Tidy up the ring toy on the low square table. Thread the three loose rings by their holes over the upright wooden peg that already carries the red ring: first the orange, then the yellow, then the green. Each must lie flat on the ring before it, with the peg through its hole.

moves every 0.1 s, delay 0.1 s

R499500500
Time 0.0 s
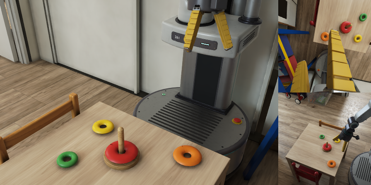C532 R540574421497598478401500516101e549469482

R499506500499503499500
R499515499497506499500
R498525498494512498500
R498533498490518496500
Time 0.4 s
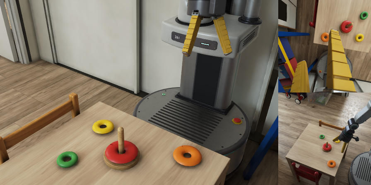C532 R540580421496597474404503526101e549471479

R498539498488522494500
R498540498486525493500
R498539497485526491500
R498537496484526489500
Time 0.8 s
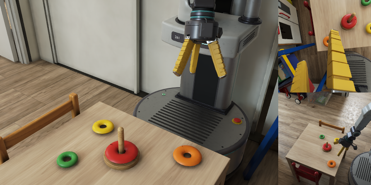C532 R539597419493590458420520557101e546479466

R498536495484525488500
R497535495484524487500
R497535495484524486500
R498535494483523485500
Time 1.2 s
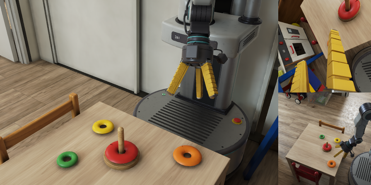C532 R538616417490578439457552574101e543499449

R498537492483522484500
R498538491483521483500
R497538490484518483500
R497537490485515484500
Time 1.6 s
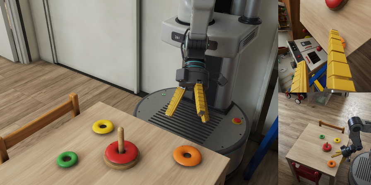C532 R537633413487565425494575566101e541527438

R498531491488512487500
R498522493492507491500
R499513495496504495500
hold
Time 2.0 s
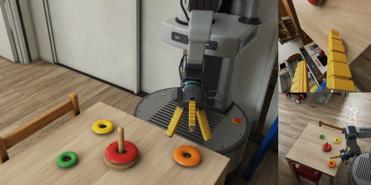C532 R537641410486558420510581557101e541544436

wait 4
R499500500
hold
hold
R499500500
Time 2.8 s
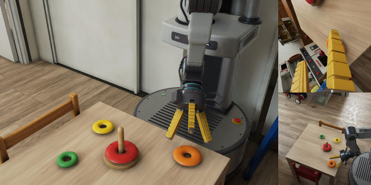C532 R537641410486558420510581557101e541544436

R498504495
R497509490
R497512487
R497513486
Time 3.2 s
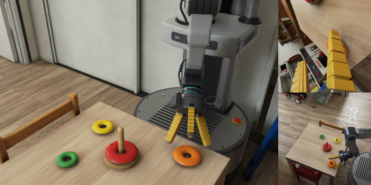C532 R536645406486558420510581557101e541546436

R498511488
R498508491
R499505495
R499504499
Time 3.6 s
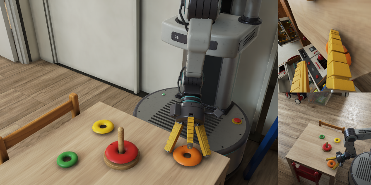C532 R535649402486558420510581557101e541549436

hold
R499501501
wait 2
R500501501500500500479
R501501501
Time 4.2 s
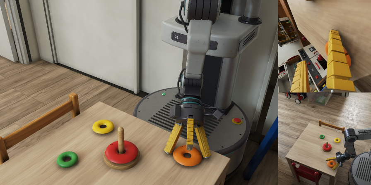C532 R535649402486558420510581557101e541549436

hold
R500501500500500500500
hold
hold
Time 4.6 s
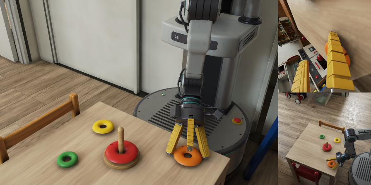C532 R535649402486558420509581557093e541549436

hold
hold
hold
hold
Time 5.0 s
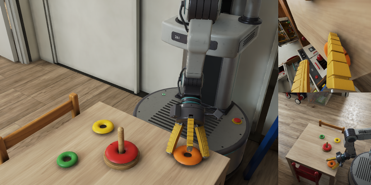C532 R535649403486559420510581558092e541549436

hold
hold
hold
R498494499499500500500
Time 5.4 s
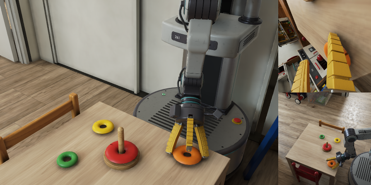C532 R535649403486559420510581558091e541549436

R493486499499501500500
R487476499499503500500
R479470500500505500500
R472467501500506500500
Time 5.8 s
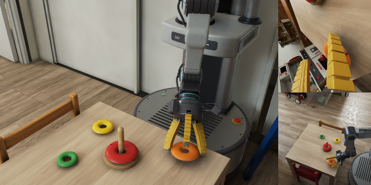C532 R530640402483558420512581557091e537540437

R468466501500507500500
R465466501500508500500
R462468502500508500500
R460471502500509500500
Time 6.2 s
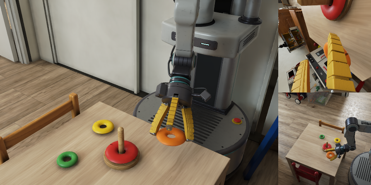C532 R515626403474558423519581555091e528524442

R458475502500509500500
R455480502500509500500
R454485502500509500500
R457492502500509500500
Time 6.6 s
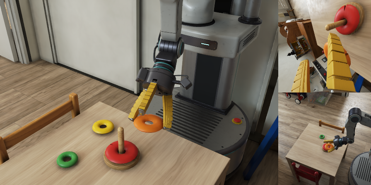C532 R497617403464558427526581552091e519515449

R462499502500507500500
R471503502500505500500
R480504502500504500500
R489502502
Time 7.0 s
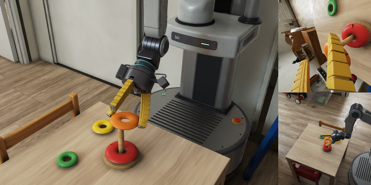C532 R485617404458559431530581550091e513515452

hold
R499500501
hold
hold
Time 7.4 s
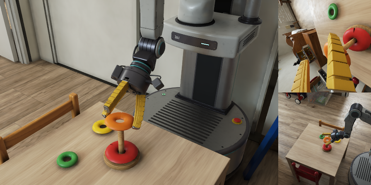C532 R483618404457558431531581550091e513516452

hold
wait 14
R500504500503500498500
R500508499506500496500
R500512499
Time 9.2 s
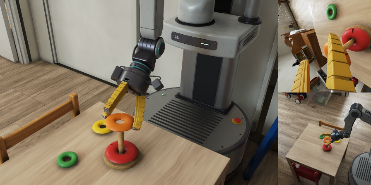C532 R483619404459563434533578553091e513515452

R500516500502500499500
R500524501
R500529500
R500532501
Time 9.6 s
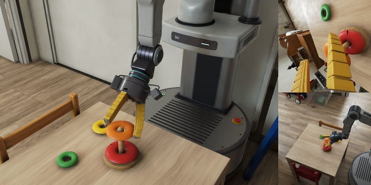C532 R483629404460564435534577555091e512524450

R500531501
R500525501
R500518501
R500511500
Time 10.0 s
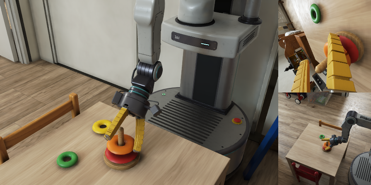C532 R483641404460564435534577555091e511535448

R500506500
hold
hold
hold
hold
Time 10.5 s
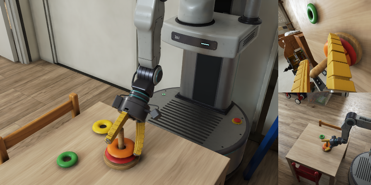C532 R483642404460564435534577554091e511537448

R499500501500500500510
hold
hold
hold
hold
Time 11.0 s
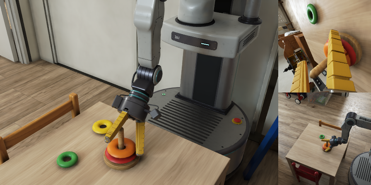C532 R483643404460564435534577555101e510537448

hold
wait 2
R499494505
R497488511499502501500
R494487522498504501500
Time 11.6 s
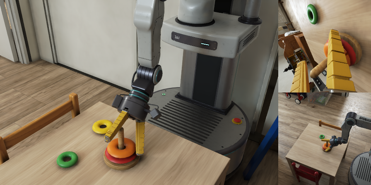C532 R483641405459564435534577554101e510535449

R491490533499506501500
R489493541498507501500
R487497545498508502500
R486501547498509502500
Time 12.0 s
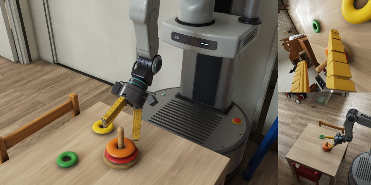C532 R479637423451561438538579548101e503534454

R486503547498510502500
R487504543498509501500
R488506536499508501500
R489508525499506501500
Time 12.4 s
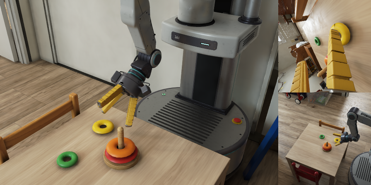C532 R475638439443559443542581541101e494540461

R492509516499504501500
R495506508
R497502503500501500500
hold
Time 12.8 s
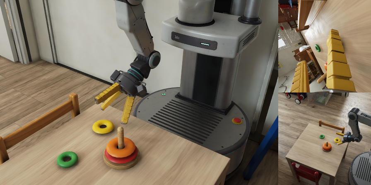C532 R472641445439557445543582538101e492544463

hold
R496504497
R492509493
R490513491
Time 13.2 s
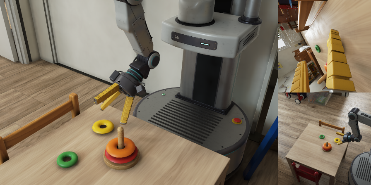C532 R471642444439558446543582538101e492545463

R490514491
R491512492
R493509494
R496506496
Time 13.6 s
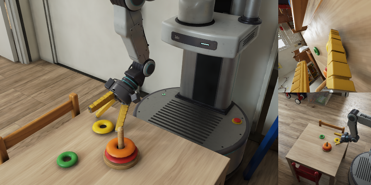C532 R466648440439558446543582538101e492549463

R499504499
hold
R500501501
hold
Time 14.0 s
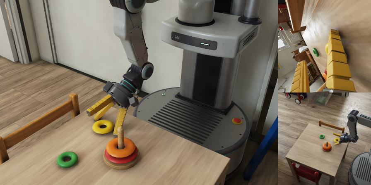C532 R466649440439558446543582539100e492549463

R500501500
R500501500500500500467
hold
R499501501
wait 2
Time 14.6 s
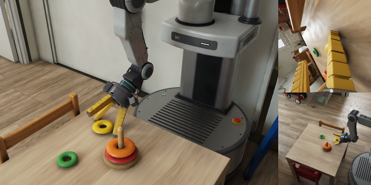C532 R466649440439558446543581539091e492549463

hold
R500500500
hold
hold
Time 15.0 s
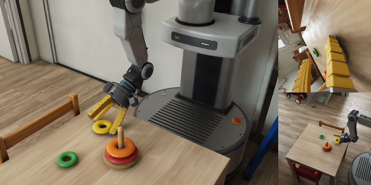C532 R466649440439558446543582539081e492549463

hold
hold
hold
hold
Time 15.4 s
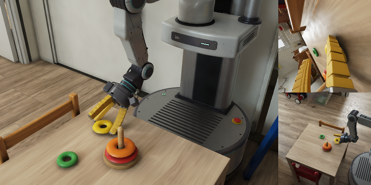C532 R466649440439558446543582539081e492549463

R500493498
R501484495500499500500
R504474491500498500500
R507467486500496500500
